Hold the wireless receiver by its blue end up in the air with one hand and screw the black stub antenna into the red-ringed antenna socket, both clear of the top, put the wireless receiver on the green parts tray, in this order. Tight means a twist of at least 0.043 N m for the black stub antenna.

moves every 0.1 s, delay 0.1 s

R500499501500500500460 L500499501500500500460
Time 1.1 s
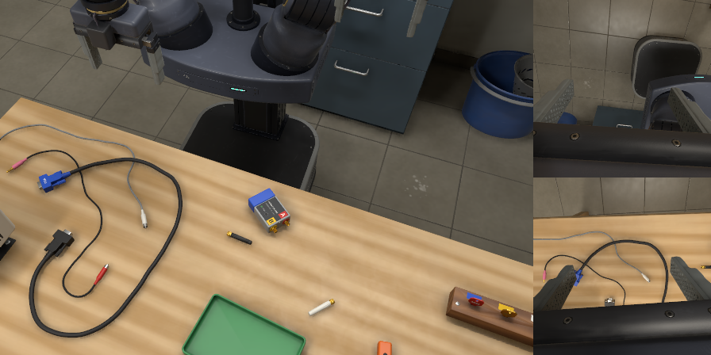C556 R441646402500600500595500469110e419581477 L546628413500600500405500531110e556581490

R501501501500502499460 L498501499500498500460
R504503500500505498460 L494505495501496501460
R509506498500509495500 L488511489503492501460
R514509495501514492500 L483517482505487502460
R517512494501518490469 L478522477506483503460
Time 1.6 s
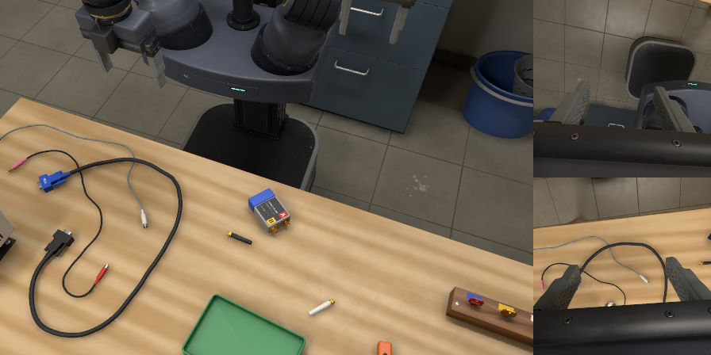C556 R444648401505600500591495459091e420581476 L542632409499600503402498522066e555581486

R520514492501521489500 L475525473507481503468
R521514493501522489500 L474526472507480503500
R522514492501522488500 L473527471507479503500
R522514492500522488500 L473527471507479503500
R521514492500522488500 L473526472507480503500
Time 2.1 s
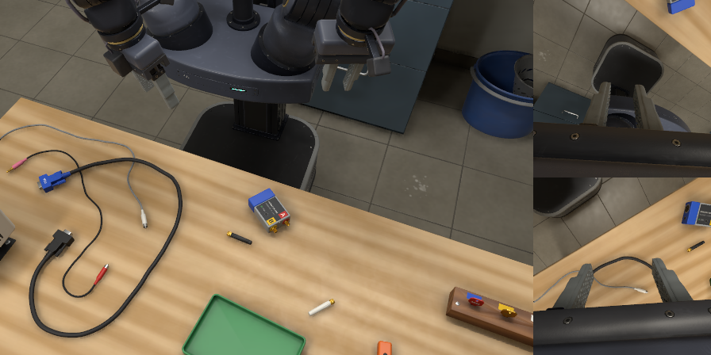C556 R456656397526597497565480427068e420582473 L529646393489598515402492483026e553580462

R521513492501522488500 L473526472507480504500
R520513491501522488500 L473525471506480504500
R521513490501522488500 L473526470506480503500
R520513491501522488500 L473526470507480503500
R519513491500522488500 L473526471507480503500
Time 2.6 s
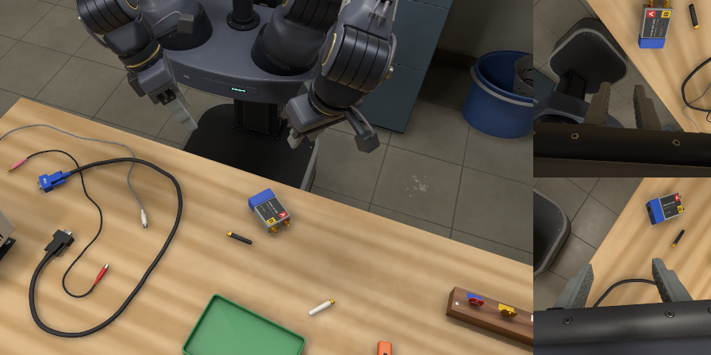C556 R468664391543589485524473407068e421583471 L515661375476595522416491446026e549587439

R519513491500522489500 L473526471506480503500
R519513491501522489500 L473525470506479504500
R520513491501522488500 L473525469507479504500
R519513491500522488500 L475524471506481503500
R519513490500522488500 L476522473505482503500
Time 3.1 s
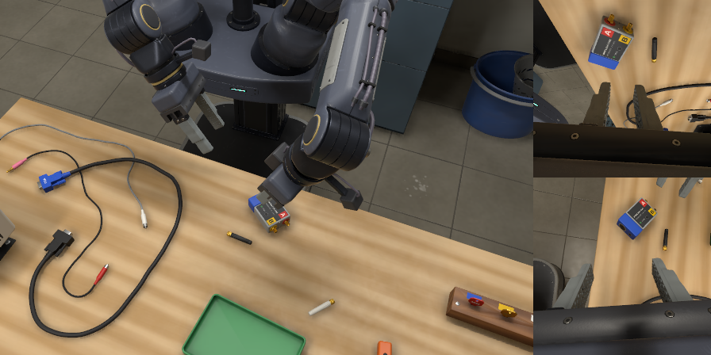C556 R479672386551579467477475406068e424584468 L501676358461589523443496418026e542598419

R518513490501522488500 L482516480504486502500
R519514490501522488500 L488511487503491501500
R517512491500521489500 L494504494501496501500
R517513491501522489500 L497501498500498501500
R516513491501521489500 L498500500
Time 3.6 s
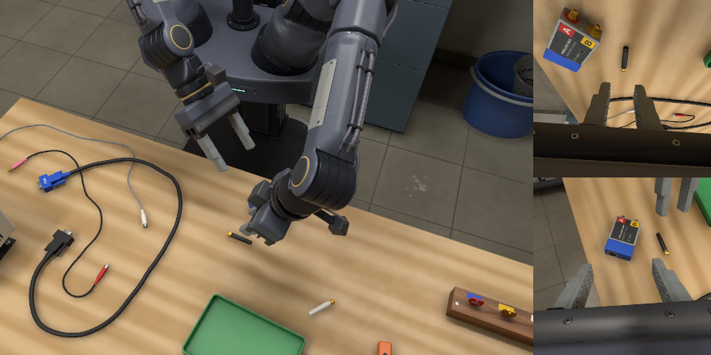C556 R489679380549569447436487424068e427587462 L494683349454587520460500408026e538607410

R514511492500519490500
R510508494500515492500 L499499501
R506504497500509495500
R504501498500505497500
R502500500
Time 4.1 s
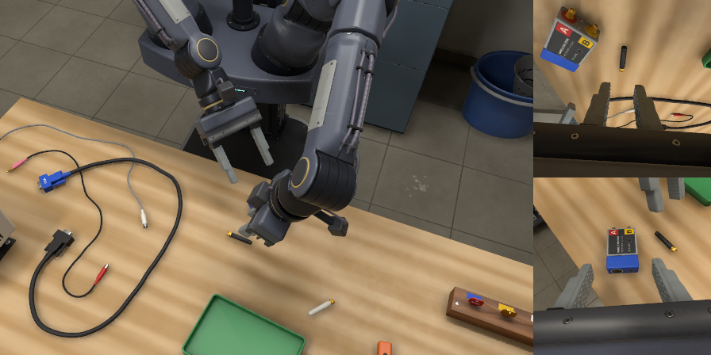C556 R495684377543563435417500445068e425595452 L494683349454587520460500408026e538607410

hold
R499499501499501500500
hold
R500500501500500500500
hold
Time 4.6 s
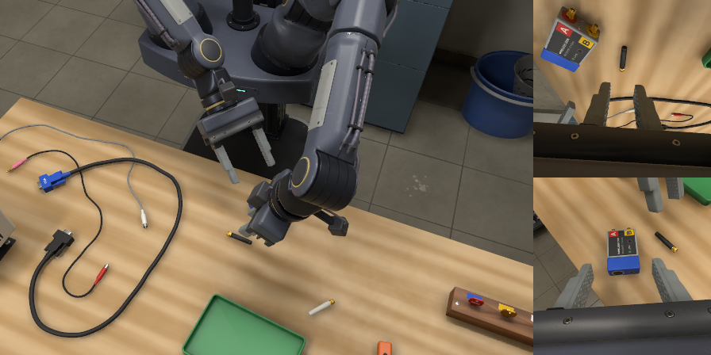C556 R496685376542563434416500446068e425596451 L494683349454587520460500408026e538607410

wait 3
R499498502 L499498502
hold
L499498502
hold
R499499501
R499500501 L499500501
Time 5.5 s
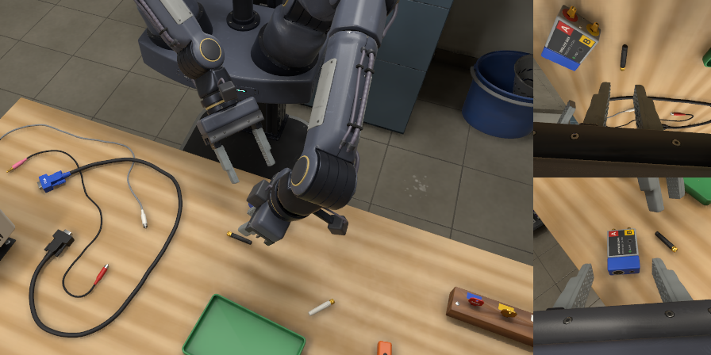C556 R496684376542563435416500446068e425595451 L493683349454587520460500408026e538607410

R501505499 L499504502
R503512495 L498510502
R505520491 L497519502
R506524489 L496524503
R505522490 L496524503
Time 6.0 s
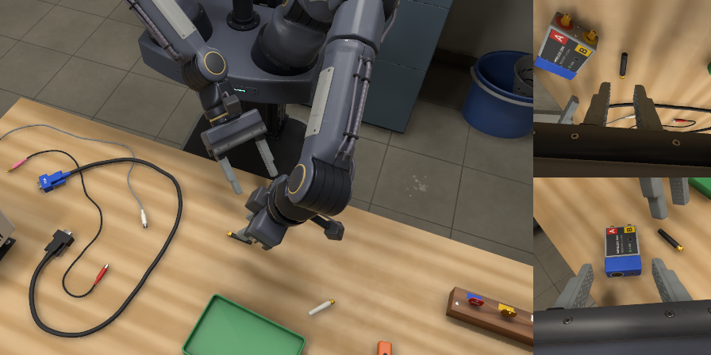C556 R498691373542563435416500446068e425600446 L492689350454587520460500408026e538609409

R504517493 L496521503
R502511496 L496517503
R501506499 L497512502
L498507502
L499503502
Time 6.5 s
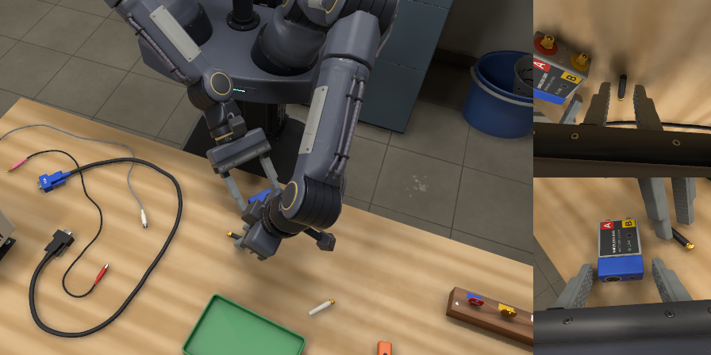C556 R499699370542563434416500446068e426608439 L491699350454587520460500408026e537612406

R500499501 L499501502
R500499501500500500460 L499500501500500500474
R500499501500500500460
R499499501500500500460
hold
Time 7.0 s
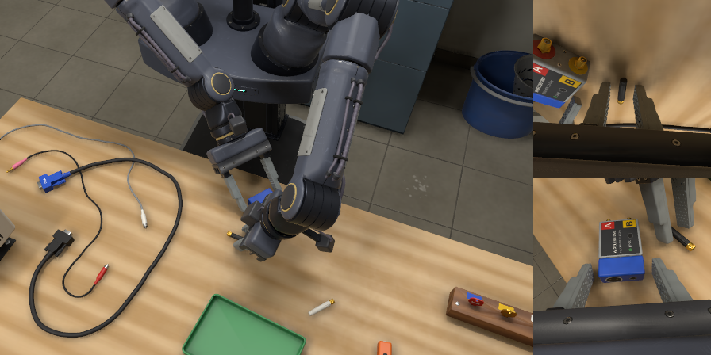C556 R499699370542563435416500446068e426608439 L490700350454586520460500408026e537613406

hold
R500499501500500500460
R500499501500500500490
R500499501500500500490
R500499501500500500490
hold
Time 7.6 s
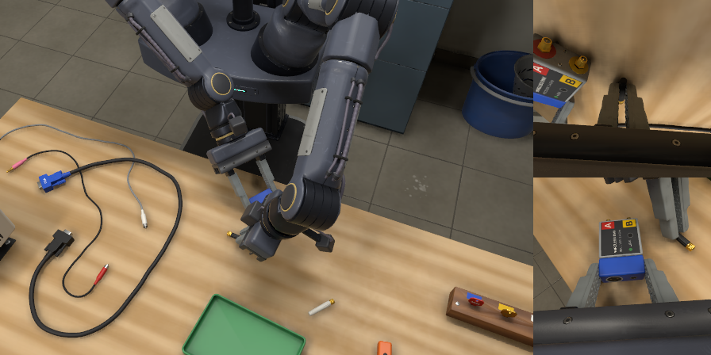C556 R499699370542563435416500446049e426608439 L490700350454586520460500408007e537613406

hold
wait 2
L501494501
R499499502 L502487501
R498495503 L502478500
R496490504499499499500 L503471500
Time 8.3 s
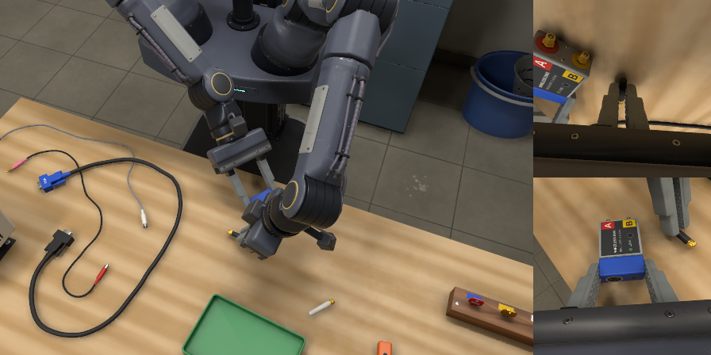C556 R500699370542563435416500446049e426608439 L491698350454586520460500408007e537612406

R490484507499495499500 L505464502501498498500
R482480510499490498500 L505461505502496497500
R474480512498485496500 L506460510503492495500
R468481513497480495500 L507459514504489493500
R465482513497476494500 L506460518505487492500
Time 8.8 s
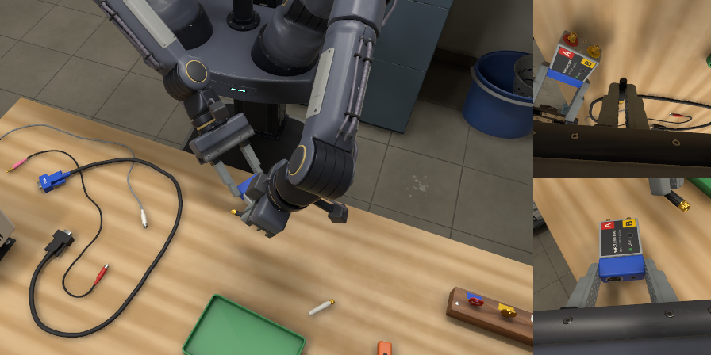C556 R492691374553561440424502435049e412605444 L494679352456588519467504406007e537603414

R463481511497474494500 L506462521506486491500
R465478506496474494500 L503469525507486491500
R467476500496474493500 L498475528506486491500
R469474495497474493500e480524498 L493483531505487491500
R470472492497474494500e491525489 L489489534505488492500
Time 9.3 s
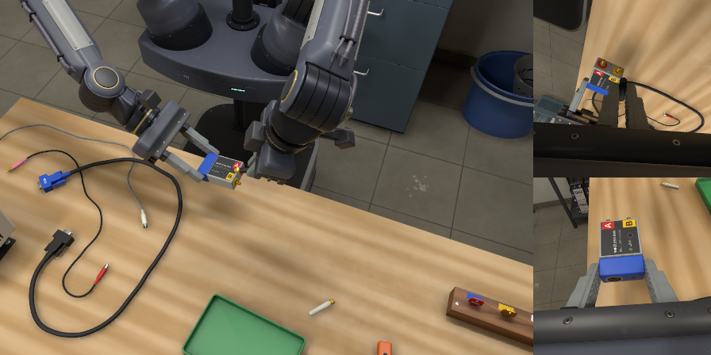C556 R473680377580551469462503407049e384615452 L495660364466592519495518402007e536591427

R473474491497476495500 L487495530504491494500
R477477492497479495500 L485498523503493496500
R484484495498485496500 L484500513502496497500
R490490498499491497500 L486501506501498498500
R496494499500495499500 L490501503501499500500
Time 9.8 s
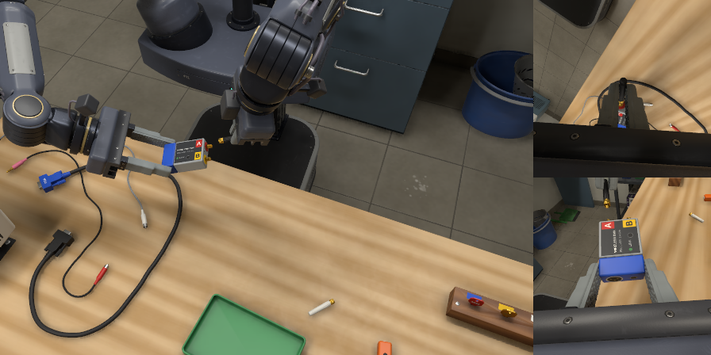C556 R459668372591542502502500400049e384626445 L487658377472594520513524404007e535585435

R499497500500498499500 L494501502
L497500501
L498500501
hold
hold
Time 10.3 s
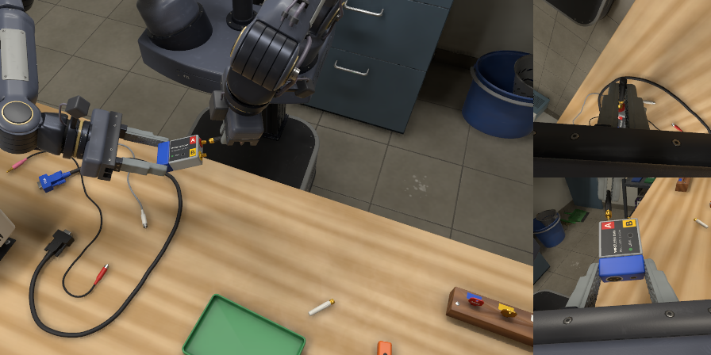C556 R458666372591541506507500400049e385627443 L484659377472594521514525404007e533586434

hold
hold
hold
R501499501
L501499501
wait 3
L499500501
L498500501
L496500502
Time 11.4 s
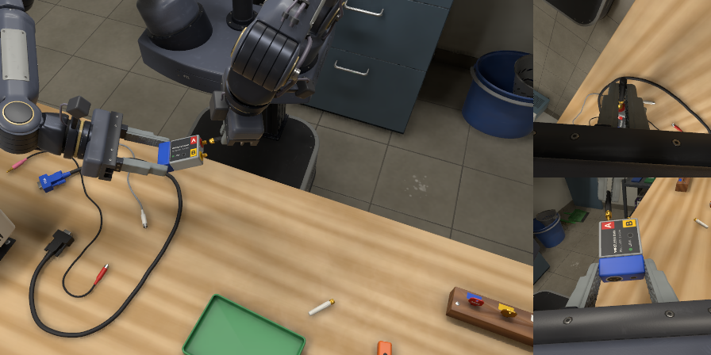C556 R458666372591541506507500400049e385627443 L484659377472594521514525404007e533586434

L495500502499500500500
L496500501497500500500
L497500501494501500500
L498499502489503500500
L498499502484504499500
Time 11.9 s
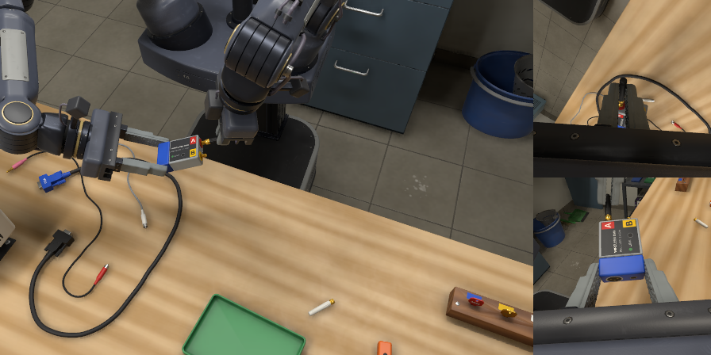C556 R458666372591541506507500400049e385627443 L482659377473595517513521403007e533585436

L499499501482505499500
L499500501482505500500
L500500501483505500500
L500499502484505500500
R502498501 L501499502487504500500
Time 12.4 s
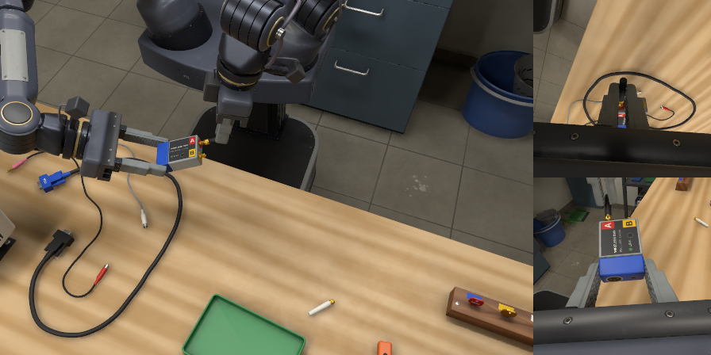C556 R458666372591541506507500400049e385627443 L482659377476596488505489401007e538581447

L502498501491503500500
L503498501
L503499501
L503499501500500500500
hold
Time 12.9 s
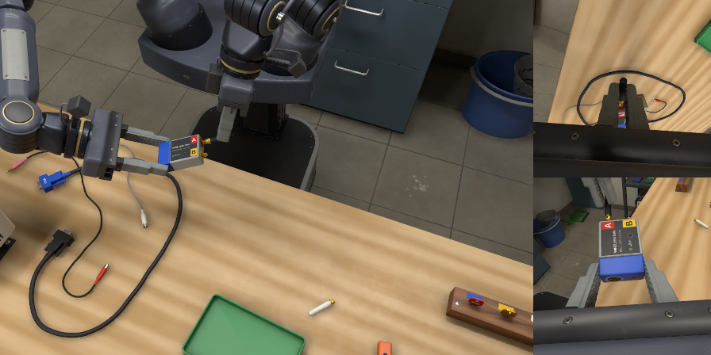C556 R458666372591541506507500400049e385627443 L483659378476594476501475403007e542580452

hold
L502499501500500500515
hold
hold
hold
hold
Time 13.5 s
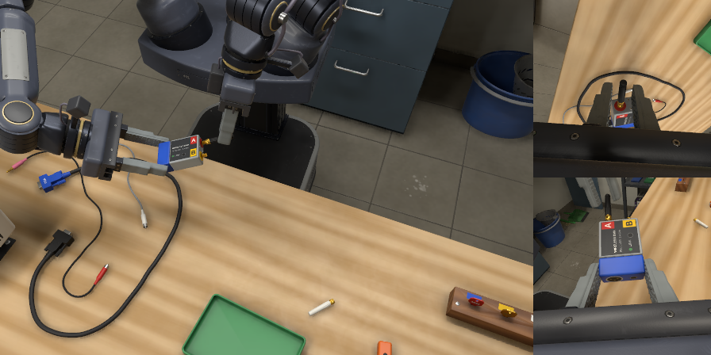C556 R458666372591541506507500400049e385627443 L483659378476594475501475403022e542580452

L499499501500501504500
L499500501500502509500
L498500502500504515500
L497500502501506520500
L498500501501506522500
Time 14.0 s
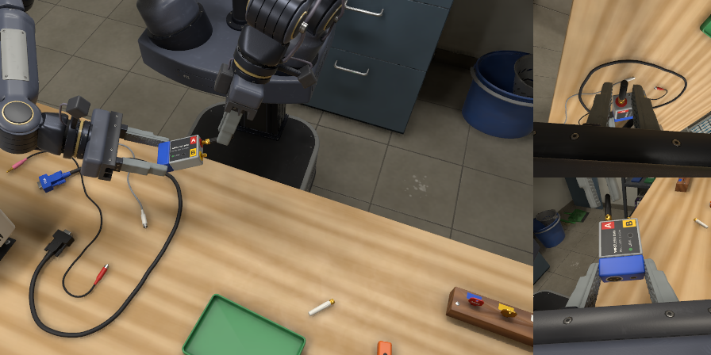C556 R458666372591541506507500400049e385627443 L482659378459588477500475403022e545580454

L498500500500506523500
L498500501500506523500
L498500501501506523500
L497499500501506523500
L498499500500506523500
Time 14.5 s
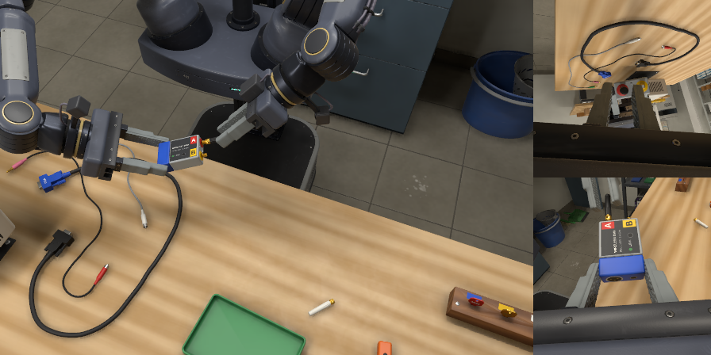C556 R458666372591541506507500400049e385627443 L481660378424563484500476403022e550582451

L498500501500506524500
L498500501500505522500e508516470
L499500500500504518500
L500499500503502512497
L499499501522495507497
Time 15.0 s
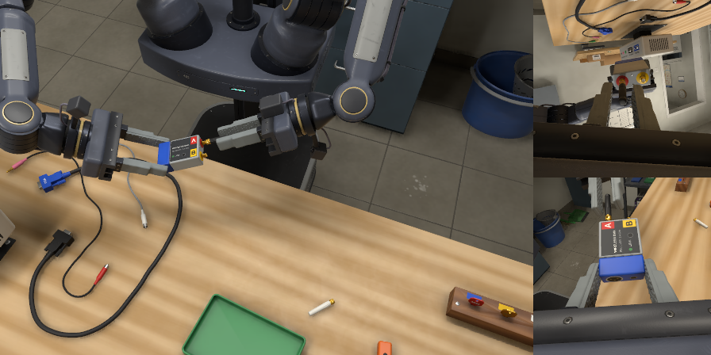C556 R458666372591541506507500400049e385627443 L481660377405529491501476403022e553588438

L499499502542489504500
L500499502552486503500
L500499502553485502500
L500499501552486502500
L500499501554486502500
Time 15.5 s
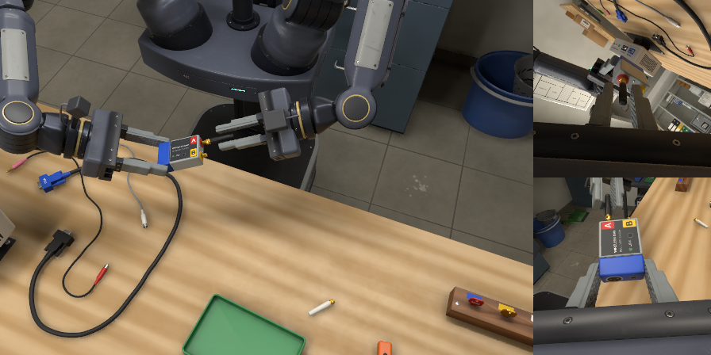C556 R458666372591541506507500400049e385627443 L481660377404526492522555419019e552589436

L500500501553486502500
L500500501552485502500
L500499501553485503500
L500499501550486503481
L499499501532492501500
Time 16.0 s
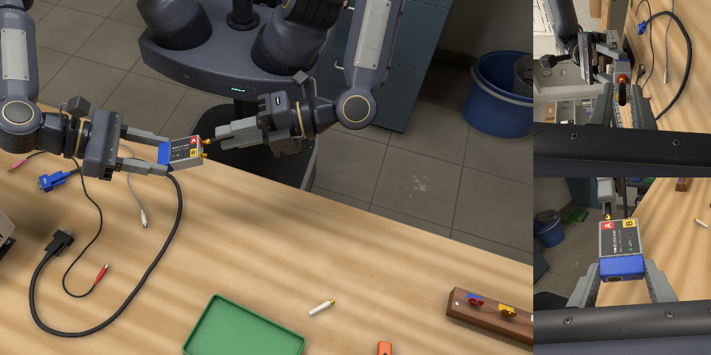C556 R458666372591541506507500400049e385627443 L481660377404526492525596509019e550589436

L500499501511497500500
hold
hold
hold
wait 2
L500500501478506499500
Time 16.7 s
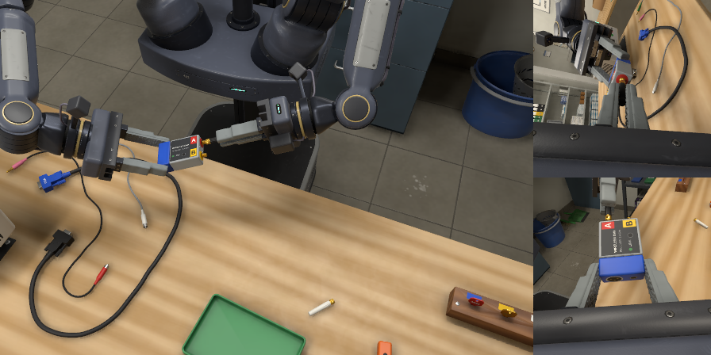C556 R458666372591541506507500400049e385627443 L481660377404526492523593528007e550588436

L500500500457512498500
L500500500450514498500
L500500501448514498500
R500499502500499500500 L500500501449513498500
L500499501449513497500
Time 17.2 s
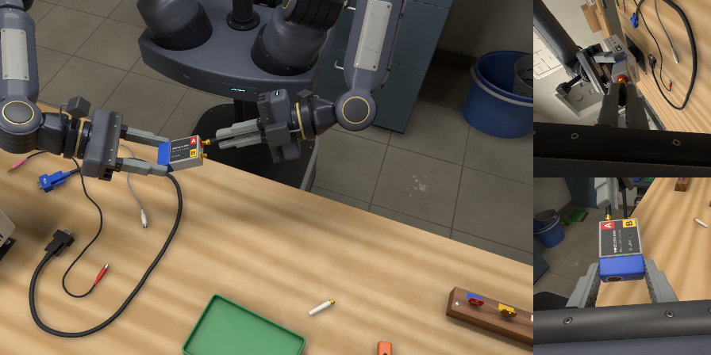C556 R458666372591541506507500400049e385627443 L481660377404526493526581448007e551589435

L500499500449513497500
L500499500449514498500
L500500500449514498500
L500500501449513498500
L500499501449513497500
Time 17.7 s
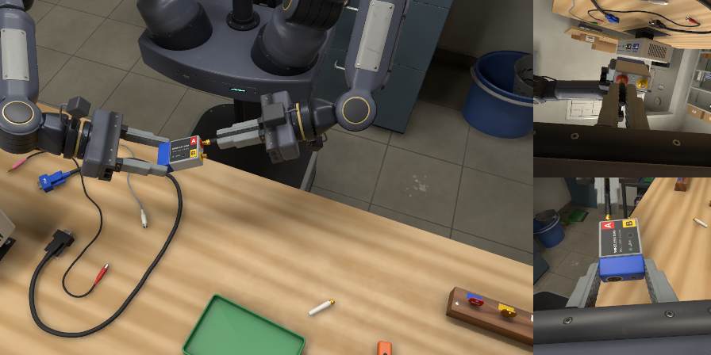C556 R458666372591541506506500400049e385627443 L481660377404526493507499400007e553590435

L500499501449513497500
L500499501449513498500
R500499501 L500500500450513498500
L500499500449513497500
L500499501448514497500
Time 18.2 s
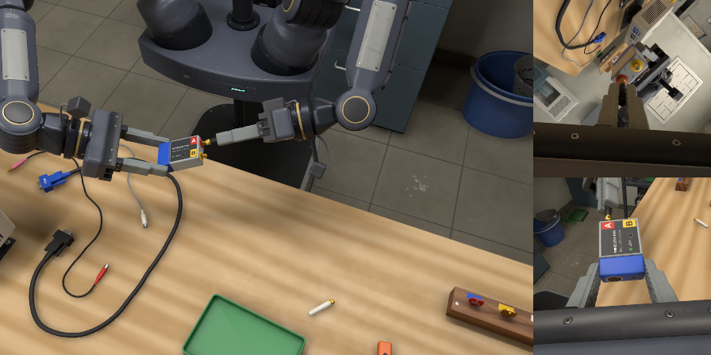C556 R458666372591541506507500400049e385627443 L481660377404526492482418446007e555591435

L500499501450514497500
L500500501449513498500
L500500501449513498500
L500499501449514497500
L500499501449513497500
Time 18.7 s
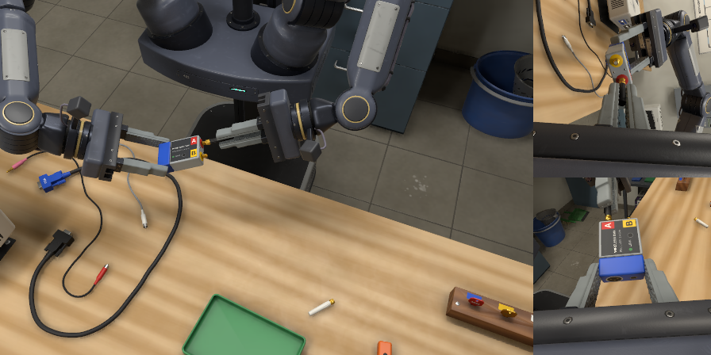C556 R458666372591541506507500400049e385627443 L481660377404526492473413542007e558592436

L500499501449513498500
L500499501450514497500
L500500500449514497500
L500500501449513498500
L500499501448513498500
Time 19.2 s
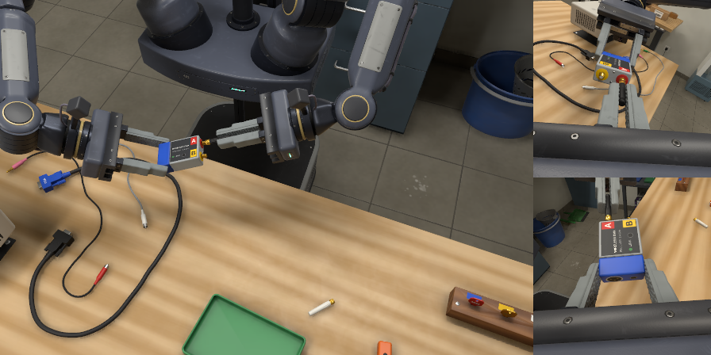C556 R458666372591541506507500400049e385627443 L481660377404526493489489599007e560593436

L500499501449514497500
L500499501452513497510
L500499501470507499500
hold
hold
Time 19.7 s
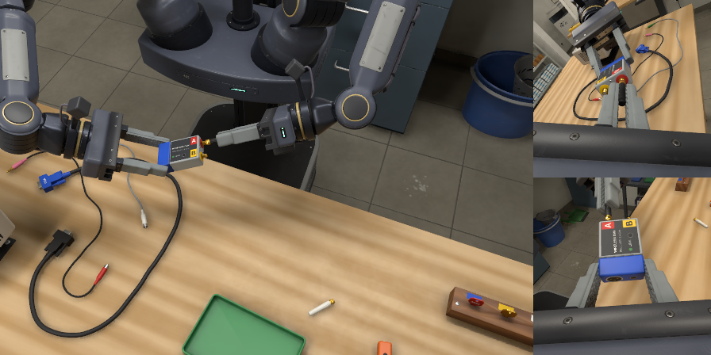C556 R458666372591541506507500400049e385627443 L481660377404526492509559580007e562594436

L500500501500500500500
hold
L500499501503499500500
L500499501522494501500
L500499501542489502500
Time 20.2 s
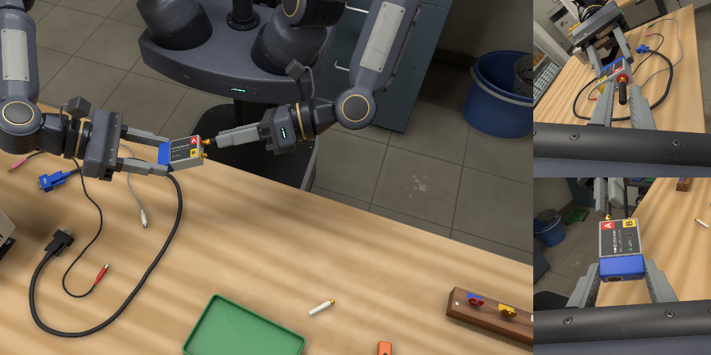C556 R458666372591541507507500400049e385627443 L481660377404526492508555583017e562594436

L499499501550487502500
L499499501551486502500
L500499502552486502500
L500499502551486503500
L500499501552486503500
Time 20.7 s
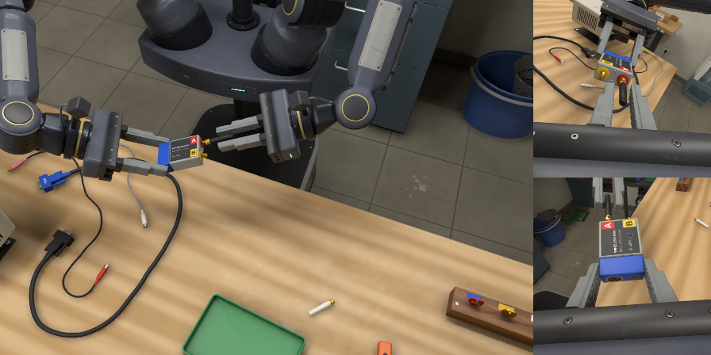C556 R458666372591541507507500400049e385627443 L481660377404526492483464592017e560592436

L500500501551486502500
L499499501552486502500
L500499501551486503500
L500499501551486503500
L500499501552486503500
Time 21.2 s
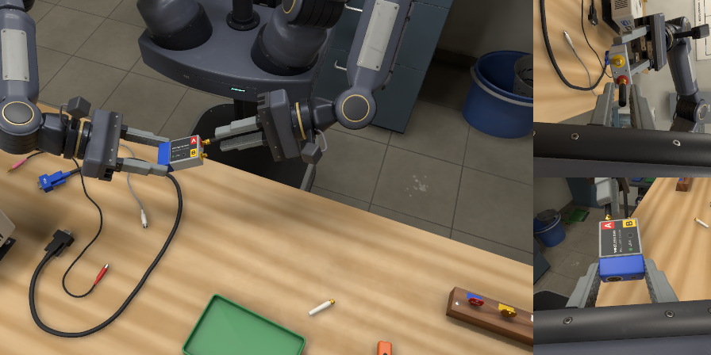C556 R458666372591541507507500400049e385627443 L481660377404526492473405515017e557591436

L500499501552486503500
L500500501552486502500
L499500501551487502500
L500499501552486503500
L500499502551486503500
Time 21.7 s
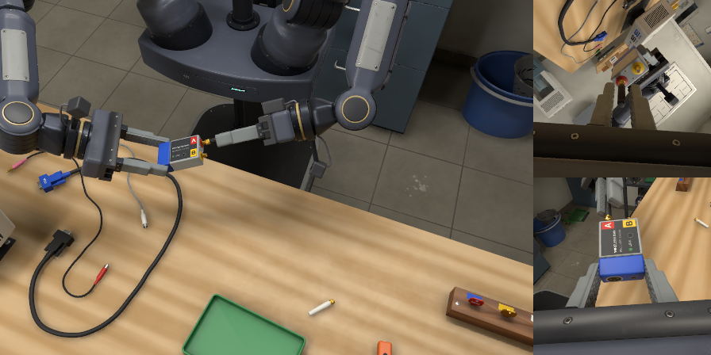C556 R458666372591541507507500400049e385627443 L481660377404526492489437423017e555591435

L500499501551486502500
L499499501551486502500
L500499501551486502500
L500499502551486503500
L500499501552486503500
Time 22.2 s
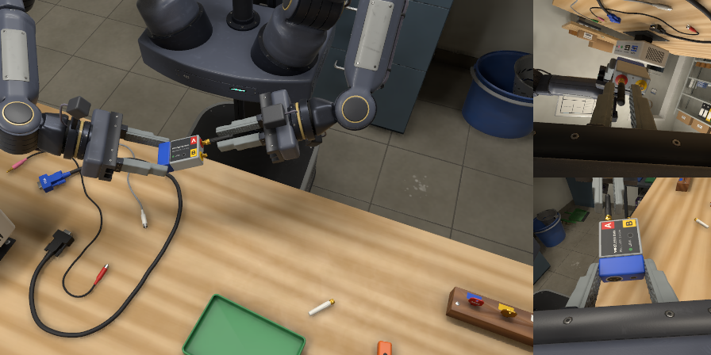C556 R458666372591541507507500400049e385627443 L481660377404526492515528405017e553590435

L500499501552486502500
L500499501552486502500
L500499501551486502500
L500500501551486502500
L500500501551486502500
